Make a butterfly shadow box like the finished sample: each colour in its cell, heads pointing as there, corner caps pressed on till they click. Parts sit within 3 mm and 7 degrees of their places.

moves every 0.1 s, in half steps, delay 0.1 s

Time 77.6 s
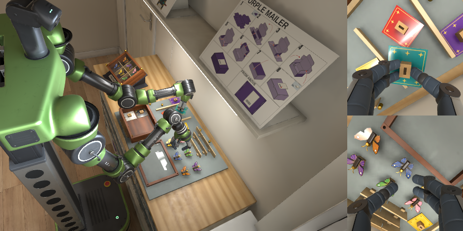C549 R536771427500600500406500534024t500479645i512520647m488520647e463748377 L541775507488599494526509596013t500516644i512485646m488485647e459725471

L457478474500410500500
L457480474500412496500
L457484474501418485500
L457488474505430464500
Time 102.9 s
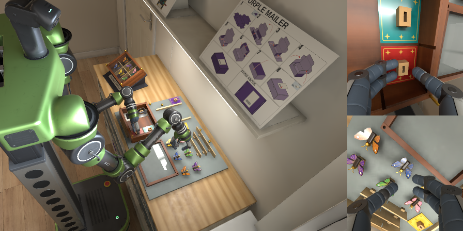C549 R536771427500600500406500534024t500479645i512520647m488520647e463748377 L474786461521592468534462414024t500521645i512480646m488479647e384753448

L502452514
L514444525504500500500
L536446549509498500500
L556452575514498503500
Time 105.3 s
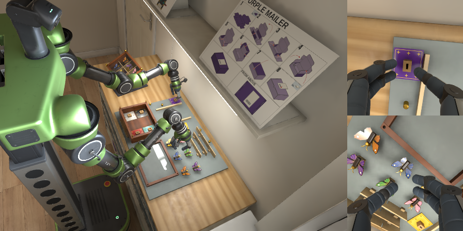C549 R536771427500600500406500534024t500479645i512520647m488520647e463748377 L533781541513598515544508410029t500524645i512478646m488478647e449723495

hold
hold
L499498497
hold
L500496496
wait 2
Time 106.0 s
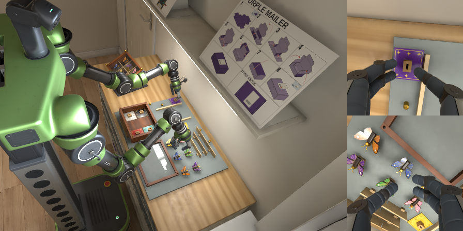C549 R536771427500600500406500534024t500479645i512520647m488520647e463748377 L533781541513598516544509410029t500524645i512478646m488478647e449723495

L499498497
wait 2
L497512496
L498526495
L496536494
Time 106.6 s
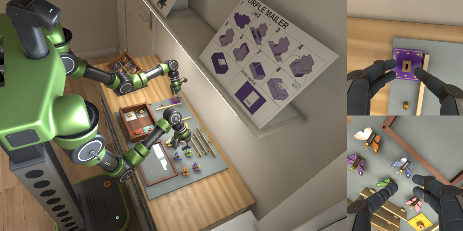C549 R536771427500600500406500534024t500479645i512520647m488520647e463748377 L533781540513598516544509410029t500524645i512478646m488478647e449723495

L497536496
L497532496
L499526497
L499516497
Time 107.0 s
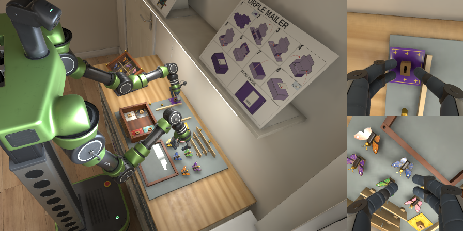C549 R536771427500600500406500534024t500479645i512520647m488520647e463748377 L533787540513598516543509410029t500524645i512478646m488478647e449724495

hold
hold
hold
Lt500496500i500505500m500505500
hold
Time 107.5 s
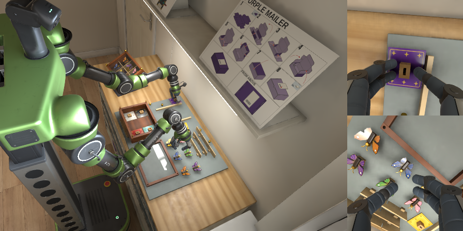C549 R536771427500600500406500534024t500479645i512520647m488520647e463748377 L533789540513598516543509410029t500523645i512478646m488478647e449723495

Lt500496500i500505500m500505500
Lt500496500i500505500m500505500
Lt500496500i500505500m500505500
L496500498t500496501i500499500m500505500
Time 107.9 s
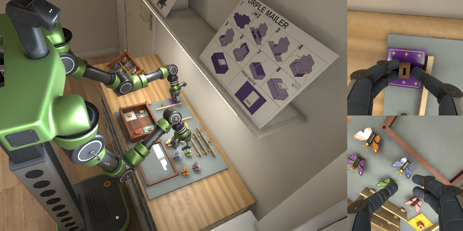C549 R536771427500600500406500534024t500479645i512520647m488520647e463748377 L533789540513598516544509410019t500519645i512483647m488483647e449723495

Lt500499501i500499500m500499500
Lt500497499i500504499m500503499
Lt500494497i500508498m500507497
Lt500491496i500510497m500510496
L498496499
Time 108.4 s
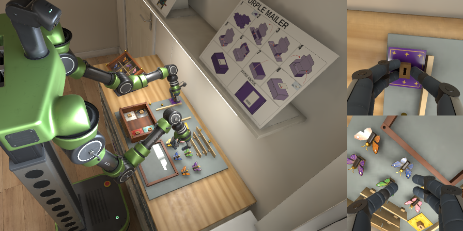C549 R536771427500600500406500534024t500479645i512520647m488520647e463748377 L533789540513598516544509410015t500516645i512484647m488485647e449723495

L499488497t500491496m500509497
L495472493
L486452484
L463440466
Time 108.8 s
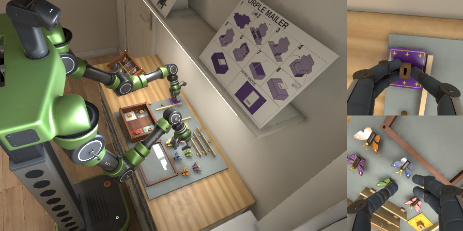C549 R536771427500600500406500534024t500479645i512520647m488520647e463748377 L533787539513598516544509410013t500516644i512485647m488486646e449724495

L439436443
L416444422
L405454409
L398466404
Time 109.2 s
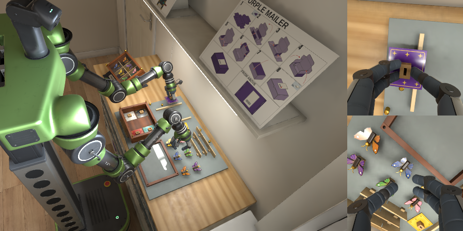C549 R536771427500600500406500534024t500479645i512520647m488520647e463748377 L523778530514598516544509410013t500516644i512485647m488486646e440734488

L397474401
L396482400
L396486400
L394490399
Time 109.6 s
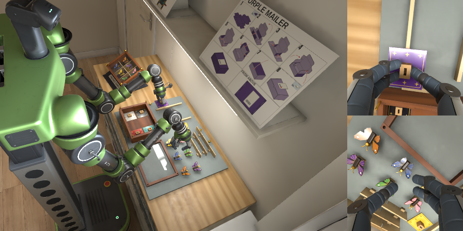C549 R536771427500600500406500534024t500479645i512520647m488520647e463748377 L506773514514598516544509410013t500516644i512485647m488486646e425745476

L394492399
L393494401
L395498402
L397500403
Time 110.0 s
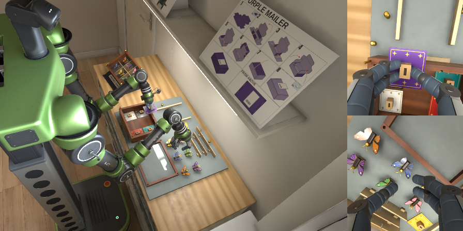C549 R536771427500600500406500534024t500479645i512520647m488520647e463748377 L489772498514598516544509410013t500516644i512485647m488486646e409752464

L397504403
L407506413
L422510427
L446508451
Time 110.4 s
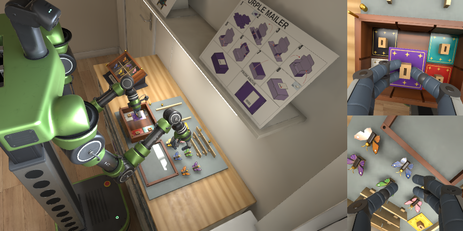C549 R536771427500600500406500534024t500479645i512520647m488520647e463748377 L472773482514598516544509410013t500516644i512485647m488486646e390753452

L471506472
hold
hold
hold
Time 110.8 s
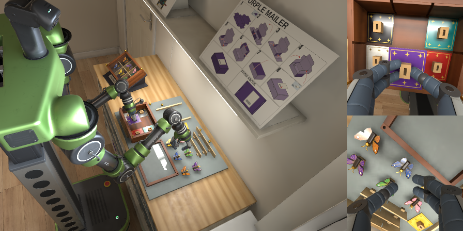C549 R536771427500600500406500534024t500479645i512520647m488520647e463748377 L467774477513598516544509410013t500516644i512485647m488486646e382752448

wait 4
L498500499
hold
hold
L497512501503502499500
L495526502505504498500
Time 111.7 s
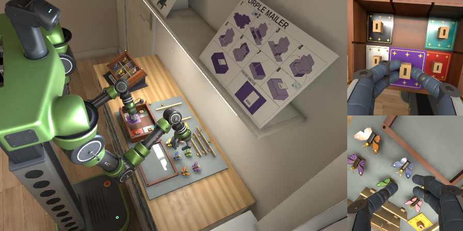C549 R536771427500600500406500534024t500479645i512520647m488520647e463748377 L467774477513598516544509410013t500516644i512485647m488486646e382752448

L495542502
L496550500
L498552499
L498550499
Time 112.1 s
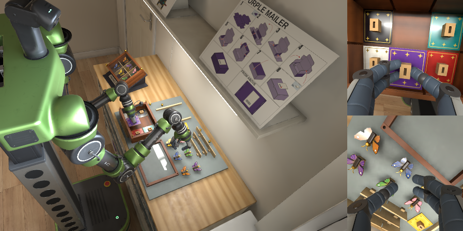C549 R536771427500600500406500534024t500479645i512520647m488520647e463748377 L467780478514597518542510410013t500516644i512485647m488486646e379752446

L496540498
L496528498
hold
L497506496
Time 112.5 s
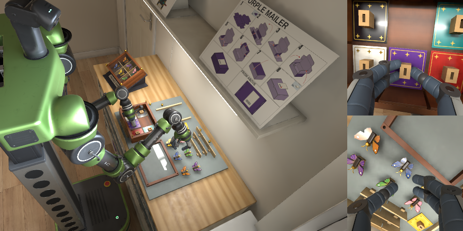C549 R536771427500600500406500534024t500479645i512520647m488520647e463748377 L466787478514597518542511410013t500516644i512485647m488486646e377751445

hold
hold
hold
L498500499502500501500t500494498i500507498m500507498
Lt500498499i500502499m500502499
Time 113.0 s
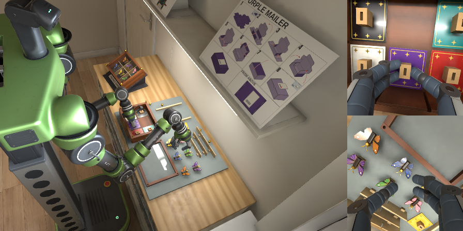C549 R536771427500600500406500534024t500479645i512520647m488520647e463748377 L466788478514597518542510410013t500516644i512485647m488486646e376751445

Lt500501500i500499500m500499500
Lt500502500i500498500m500498500
Lt500503500i500497500m500497500
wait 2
Lt500502501
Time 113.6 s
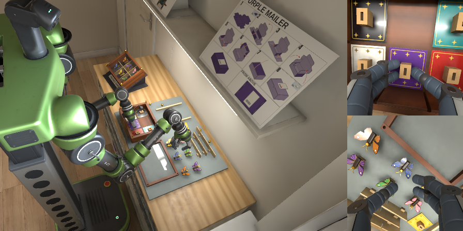C549 R536771427500600500406500534024t500479645i512520647m488520647e463748377 L466788478514597519542511410019t500518644i512482647m488482647e376751445

Lt500502501
Lt500503501
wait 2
R504502524500492500500t500497501i500502500m500502500 L498478499
R508506551501484503500 L497458501
R513512585503472504500 L495440513497494496500t500501500i500498500m500498500
R518516606502466505500 L490436529495488493500
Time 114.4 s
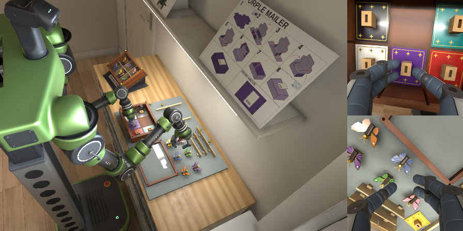C549 R537771432499600500404499529028t500477646i512522647m488522647e464747378 L466784478514597519542511410022t500521645i512481647m488482647e377751445

R519518622502460505500 L483430552490478488500t500500501i500499500
R521518627502458505500 L476424571488472485500
R520520629502458505500 L471422584487466482500
R521520627502458505500 L468422589488464480500
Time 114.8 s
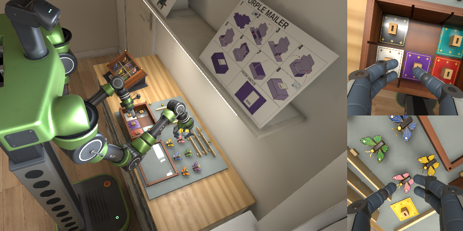C549 R541775452496600499400496507029t500476646i512522647m488522647e470741389 L463772487519597515554502416024t500521646i512480647m488480647e381752444

R519522626502460505500 L468424589488464478500
R519520622502462505500 L467426588488464478500
R516520602503468504500 L467428588490464479500
R511516575503474504500 L467430588491462478500
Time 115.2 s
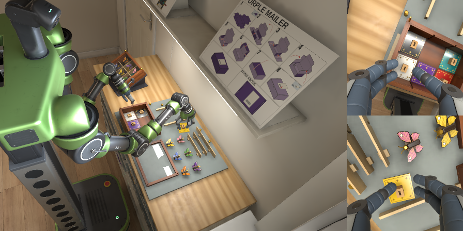C549 R544779473492600498402492484029t500476646i512522647m488522647e478731402 L459760502528595512569489429024t500521646i512480647m488480647e388753446

R505510543502484501500 L468432587494462477500
L468432587494462477500
R501500503 L468434585496464476500
R501498498 L470438581496466478500
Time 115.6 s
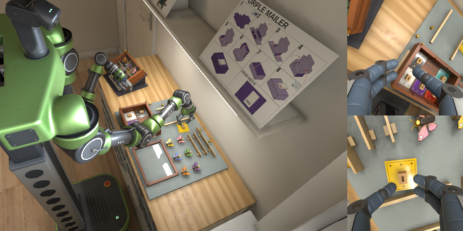C549 R545781481491600497404491475029t500476646i512522647m488522647e481724409 L453748517538591515581475446024t500521646i512480647m488480647e393753453

L475452568498470481500
L480464553498478486500
L489480530500486491500
hold
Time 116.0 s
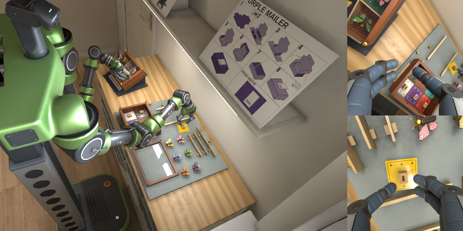C549 R546781481492600498404491475029t500476646i512522647m488522647e481724409 L450740529545587520585465460024t500521646i512480647m488480647e395753460

hold
hold
hold
hold
R501512498
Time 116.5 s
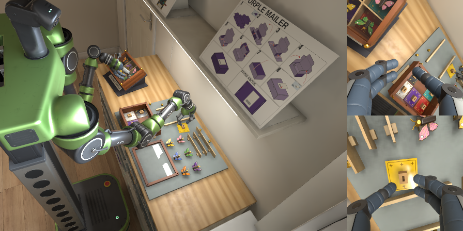C549 R546781481492600498404491475029t500476646i512522647m488522647e481724409 L450740530545587521585465462024t500521646i512480647m488480647e395753461

R501526498
R502536496
R500536496
R499532497
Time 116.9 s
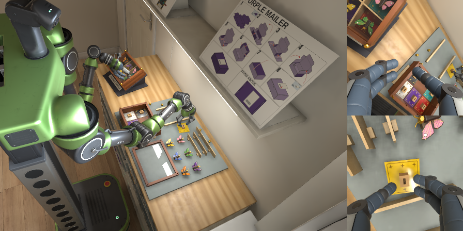C549 R546785481492600498404491475029t500476646i512522647m488522647e482724409 L450740530545587521585465462024t500521646i512480647m488480647e395753461

R499526497
R499518497
hold
hold
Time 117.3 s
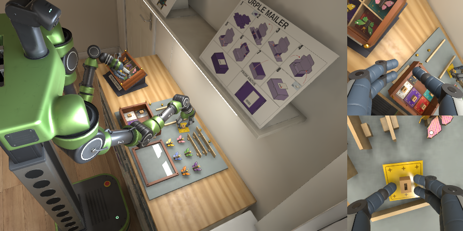C549 R546789481492600498404491475028t500477646i512522647m488522647e482723409 L450740530545587521585465462024t500521646i512480647m488480647e395753461

R497502496
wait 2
Rt500505500i500494500m500494500
hold
Rt500506500i500494500m500494500
Rt500505500i500494500m500494500
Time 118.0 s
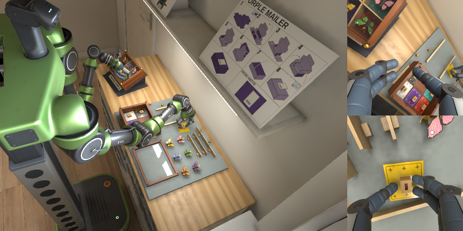C549 R546789481492600498404492475021t500480646i512519647m488518647e482723409 L450740530545587521585465462024t500521646i512480647m488480647e395753461

Rt500505500i500499500m500499500
Rt500503500
Rt500504498i500496498m500495498
Rt500507497i500491497m500491497
Rt500510495i500489496m500489496
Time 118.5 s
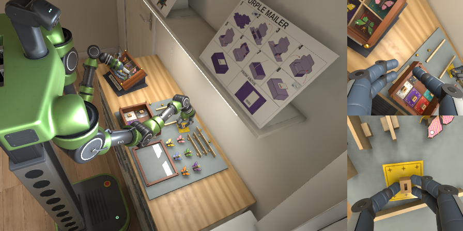C549 R546790481492600498404492475015t500484645i512516647m488516647e482723409 L450740530545587521585465462024t500521646i512480647m488480647e395753461

Rt500510496
R499494497i500491497
R499486497m500491497
R496470498502506501500
R492448498500514500500
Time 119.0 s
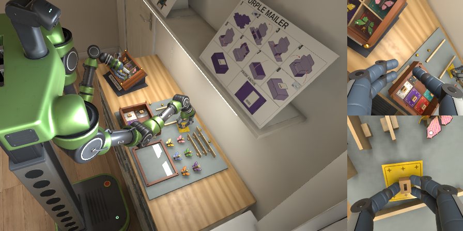C549 R546789481492600498404491475013t500485645i512515647m488515647e482724409 L450740530545587521585465462024t500521646i512480647m488480647e395753461

R485430499500532500500
R473424500500554500500
R464430500500572500500
R459442502500584500500
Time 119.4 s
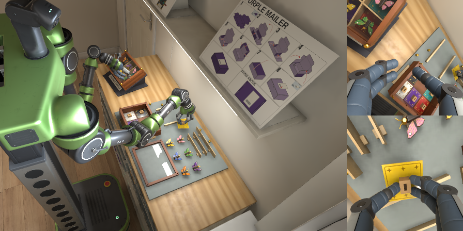C549 R543778481491600500401491495013t500485645i512515647m488515647e481724410 L450740530545587521585465462024t500521646i512480647m488480647e395753461

R457454501500590500500
R456464503498592499500
R457472501497594501500
R454476502497594501500
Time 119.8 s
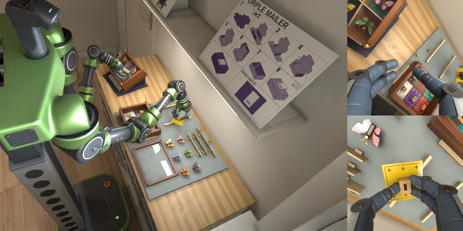C549 R536771482493600505411491545013t500485645i512515647m488515647e479721414 L450740530545587521585465462024t500521646i512480647m488480647e395753461

R457482501511586496500
R460488500531572487500
R462492496550562480500
R461492494562558480500
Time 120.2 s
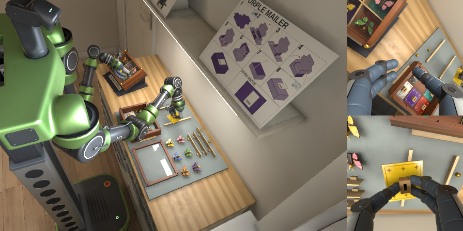C549 R529768483501599516442487580013t500485645i512515647m488515647e476721415 L450740530545587521585465462024t500521646i512480647m488480647e395753461

R461492494565560486500
R459494497564564494500
R458496499560568506500
R460496500556570517500
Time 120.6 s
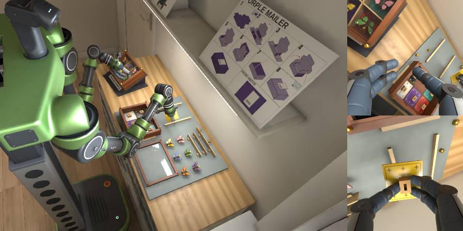C549 R523767483520586547470460586013t500485645i512515647m488515647e467736402 L449740530545587521585465462024t500521646i512480647m488480647e395753461

R461498498552572526500
R462498499548572533500
R464498500543572539500
R466498501537572543500
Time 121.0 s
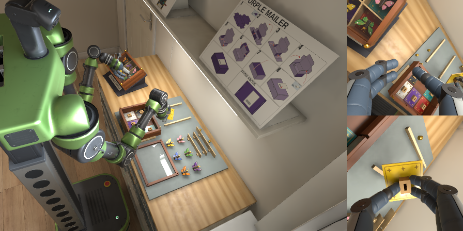C549 R517766484531573561512434574013t500485645i512515647m488515647e462742393 L450740530545587521585465462024t500521646i512480647m488480647e395753461

R469498500529572548500
R469498500523572552500
R468498502517572556500
R468498502510572556500
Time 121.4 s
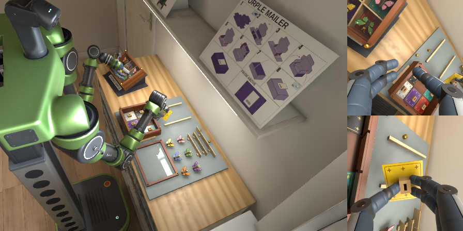C549 R511766485537572559557433547013t500485645i512515647m488515647e461744390 L450740530545587521585465462024t500521646i512480647m488480647e395753461

R467498503502572559500
R465498503494570560500
R465500503486570558500
R462502503477568555500
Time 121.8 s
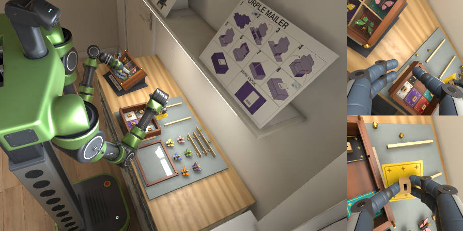C549 R506767485532584544590458515013t500485645i512515647m488515647e463742392 L450740530545587521585465462024t500521646i512480647m488480647e395753461

R462502505467568553500
R459502506458566548500
R459504506455568540500
R457504505460572531500
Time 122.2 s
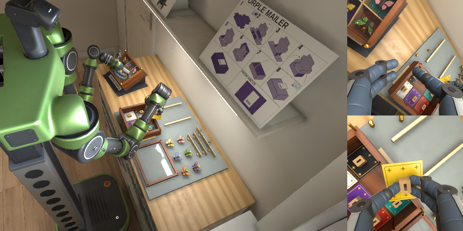C549 R499768486517597516597486482013t500485645i512515647m488515647e466737400 L450740530545587521585465462024t500521646i512480647m488480647e395753461

R456508503471578521500
R457510501486586511500
R455514500496588504500
R457516501500590500500
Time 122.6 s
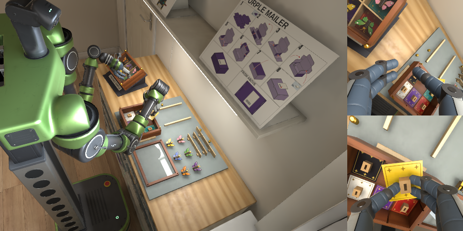C549 R492769487507600495581491442013t500485645i512515647m488515647e466734405 L450740530545587521585465462024t500521646i512480647m488480647e395753461

R462520501500580500500
R470522503500564500500
R479518501502542501500
R487512498502522501500
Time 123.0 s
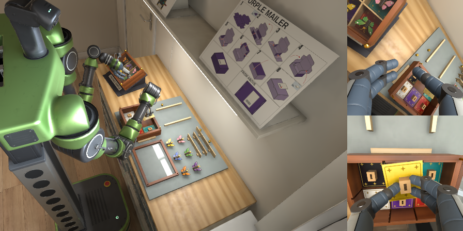C549 R486773487504600492549491413013t500485645i512515647m488515647e460739400 L449740530545587521585465462024t500521646i512480647m488480647e395753461

hold
R497500496501502498500
hold
R499498497
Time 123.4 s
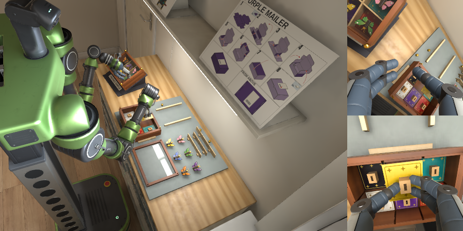C549 R485774487503600493543492410013t500485645i512515647m488515647e459740398 L450740530545587521585465462024t500521646i512480647m488480647e395753461

R499500497500500500500
R498514495500502500500
R497530492502502501500
R497544492502502501500
R498550495
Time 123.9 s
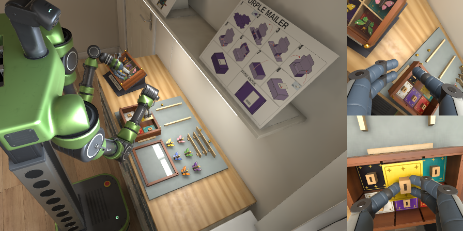C549 R484776487504600493542492410013t500485645i512515647m488515647e458741397 L450740530545587521585465462024t500521646i512480647m488480647e395753461

R499552497
R501550498
R501536498
R503524499
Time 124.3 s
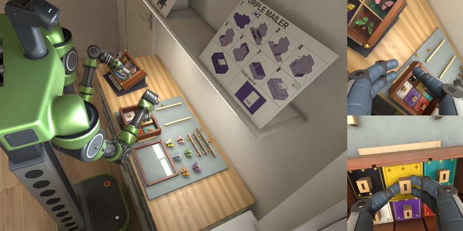C549 R484785486503600493542492410013t500485645i512515647m488515647e458742396 L450740530545587521585465462024t500521646i512480647m488480647e395753461

R501512498
hold
hold
hold
